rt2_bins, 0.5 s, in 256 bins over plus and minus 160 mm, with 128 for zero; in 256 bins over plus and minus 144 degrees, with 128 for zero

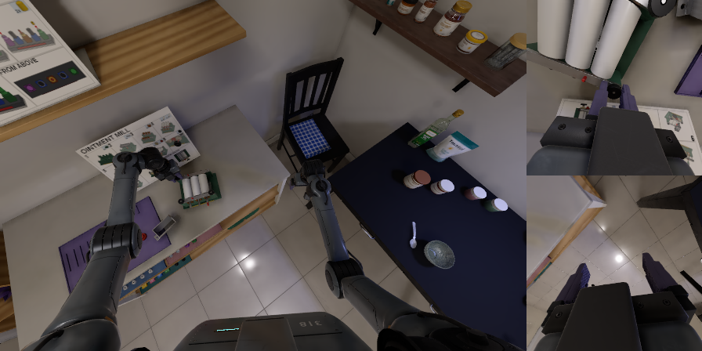R 468 -208 97, 0 0 -100, 0 -100 0, 94. L 545 403 110, 0 0 -100, -47 88 0, 24. Base. Camera 216 -3 920, 36 -2 -93, -6 -100 0

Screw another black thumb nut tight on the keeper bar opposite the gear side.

0 128 128 128 128 128 128 0 128 128 128 128 128 121 162 128 128 128
